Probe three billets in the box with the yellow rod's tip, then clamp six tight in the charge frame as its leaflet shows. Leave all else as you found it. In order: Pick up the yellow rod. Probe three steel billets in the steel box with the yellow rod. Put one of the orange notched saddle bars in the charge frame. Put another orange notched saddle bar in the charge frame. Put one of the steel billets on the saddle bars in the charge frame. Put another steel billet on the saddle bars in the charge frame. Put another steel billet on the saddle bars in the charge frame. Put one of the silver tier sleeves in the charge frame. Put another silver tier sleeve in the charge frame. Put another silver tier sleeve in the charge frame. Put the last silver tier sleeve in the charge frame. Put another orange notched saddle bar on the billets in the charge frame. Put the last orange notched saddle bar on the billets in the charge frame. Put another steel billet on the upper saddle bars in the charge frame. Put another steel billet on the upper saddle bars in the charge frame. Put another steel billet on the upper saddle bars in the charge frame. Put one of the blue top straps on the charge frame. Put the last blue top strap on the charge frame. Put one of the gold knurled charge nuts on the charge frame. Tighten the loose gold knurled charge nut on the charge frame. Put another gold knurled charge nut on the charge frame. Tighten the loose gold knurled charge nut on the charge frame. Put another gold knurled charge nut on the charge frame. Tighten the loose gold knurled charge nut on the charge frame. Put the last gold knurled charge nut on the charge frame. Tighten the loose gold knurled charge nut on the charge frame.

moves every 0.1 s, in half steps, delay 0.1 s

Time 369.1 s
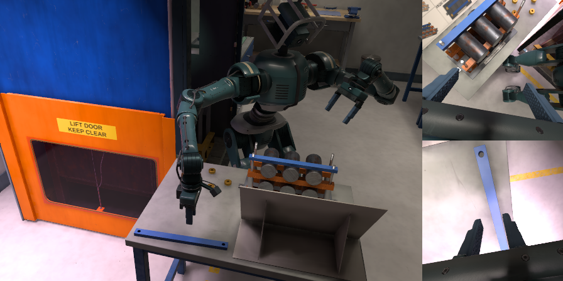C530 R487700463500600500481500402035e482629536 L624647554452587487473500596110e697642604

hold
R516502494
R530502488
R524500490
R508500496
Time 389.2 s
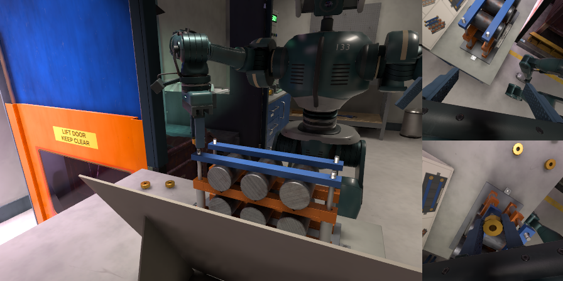C518 R491550396500600500472500596031e479492471 L603530379445583511519500598110e697518394

R500516500
R500518500
R498512500
hold
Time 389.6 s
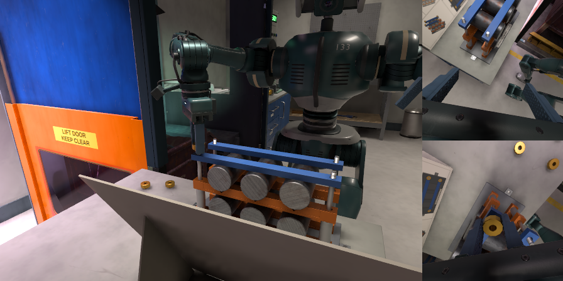C518 R491553396500600500472500596031e479493470 L603530379445583511519500598110e697518394

hold
R496492501501500498500
R497482503
R496480501
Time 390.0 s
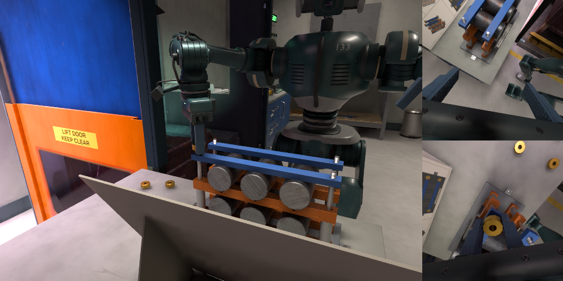C518 R491553396501600501472500596031e479493470 L603530379445583511519500598110e697518394

R496478501
hold
hold
R502502500502500500500
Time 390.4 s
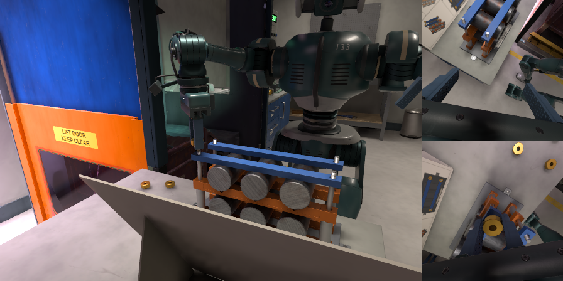C518 R491550396501600500472500596031e479492471 L603530379445583511519500598110e697518394

R504500501
R504504501e502494500
R502508500
R498508500
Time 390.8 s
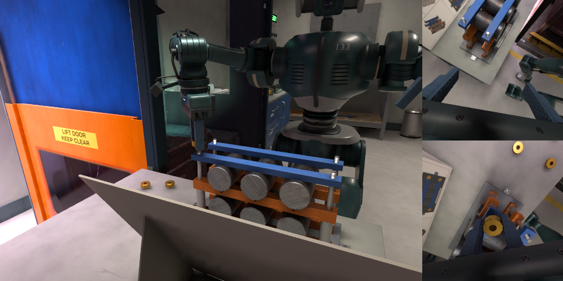C518 R491551397501600501472499596031e480492470 L603530379445583511519500598110e697518394

hold
R498502500
R500502498
hold
R501502498
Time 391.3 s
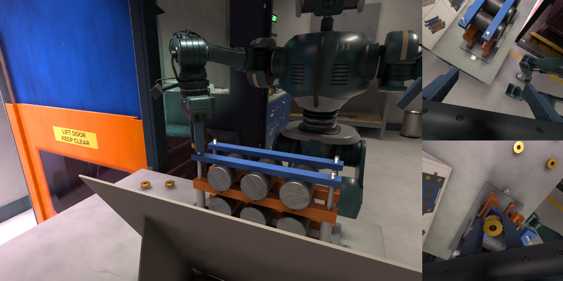C518 R491552396501600501472499596031e480492470 L603530379445583511519500598110e697518394

R502502500
R502502501
hold
R500500502
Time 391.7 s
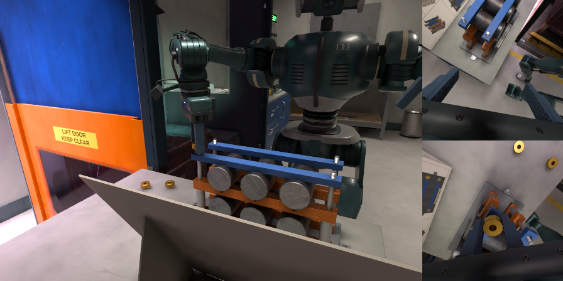C518 R491552396501600501472499596031e480492470 L603530379445583511519500598110e697518394

R499500502
hold
R499502502
R496502501
R498506500
R500506502
